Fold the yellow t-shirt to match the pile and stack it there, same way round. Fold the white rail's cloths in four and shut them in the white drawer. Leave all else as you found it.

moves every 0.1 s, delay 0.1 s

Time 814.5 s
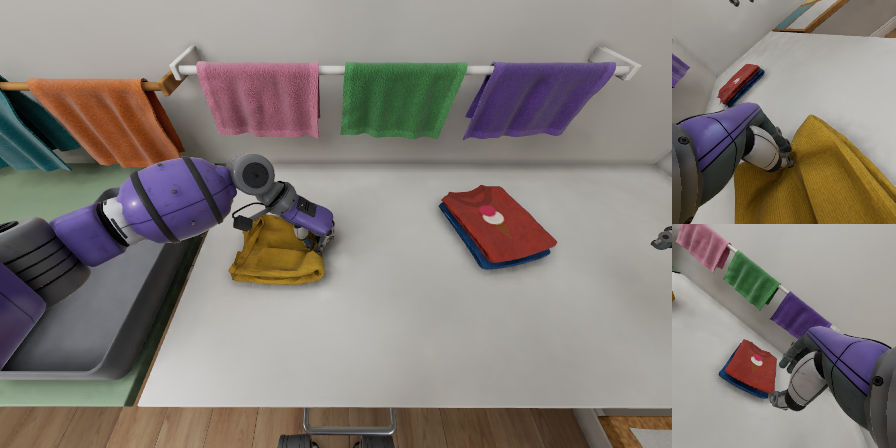C552 R610568287494594534484465592039t515520624i521574625m504574625r488574622e610532175 L489616324500600500400500507000t515462625i522447626m502451626r487453621e411561281 E500552

L500497500
L500494499
L499490499
L499487500
L499483500
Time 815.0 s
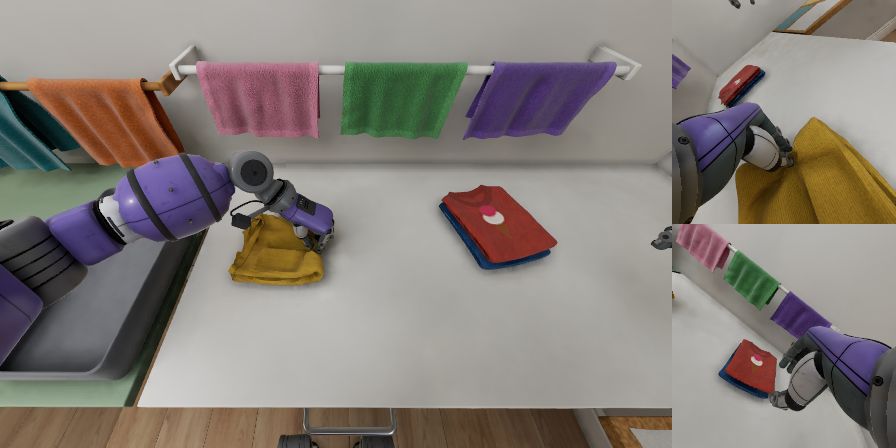C552 R610568287494594534484465592039t515520624i521574625m504574625r488574622e610532175 L489613324500600500400500507000t515461625i522447626m502452626r487453621e410559281 E500552

L498482500
L498481500
L498480500500500499500
L497479500
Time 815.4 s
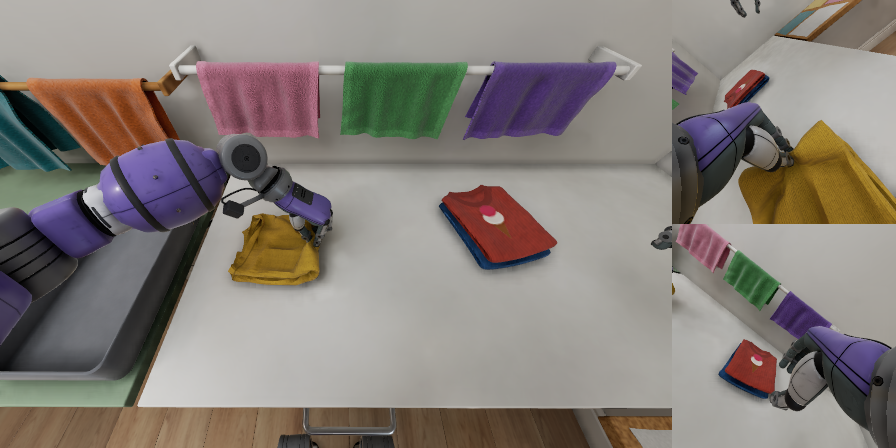C552 R610568287494594534484465592039t515520624i521574625m504574625r488574622e610532175 L488605324500600500400500507000t515461625i522447626m502452626r487453621e408556282 E500552

L497479500500500498500
L497478500500500498500
L496478500500500498500
L495479500499500498500
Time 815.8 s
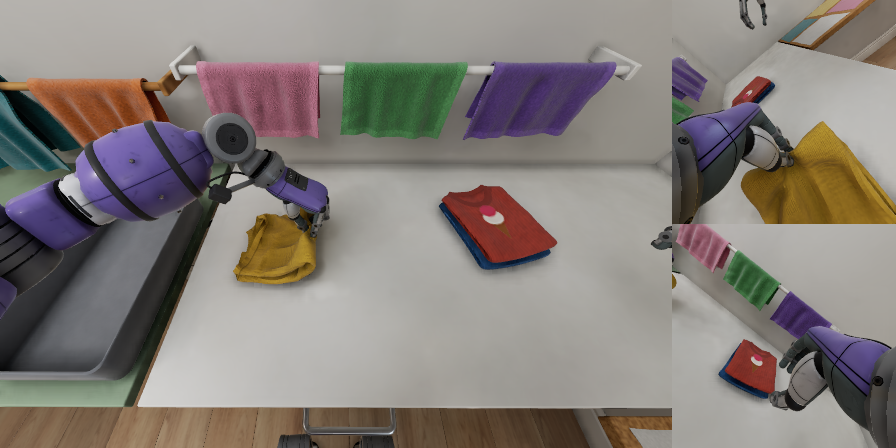C552 R610568287494594534484465592039t515520624i521574625m504574625r488574622e610532175 L487595324503600500400503507000t515461625i522447626m502452626r487453621e406553281 E500552

L494480500499500497500e493490499
L495480500
L495482500500500498500
L495483500500500498500
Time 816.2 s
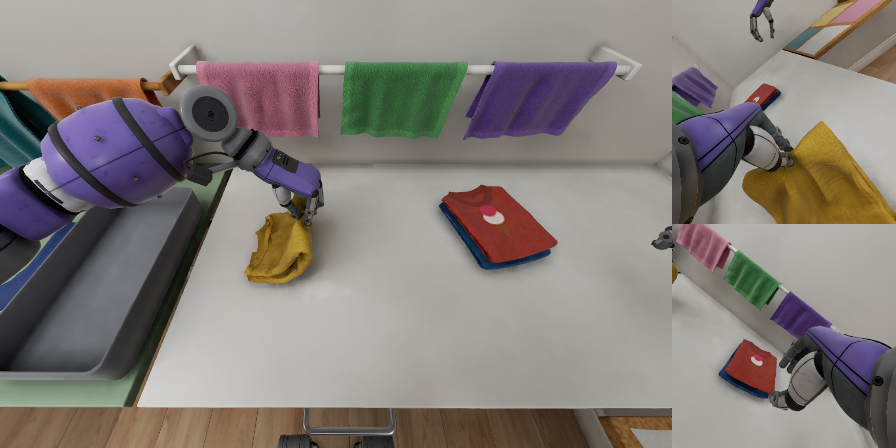C552 R610568287494594534484465592039t515520624i521574625m504574625r488574622e610532175 L485587323506600499400506507000t515461625i522447626m502452626r487453621e403549281 E500552

L495486500500500498500
L496488500
L497490500499500499500
L498494500
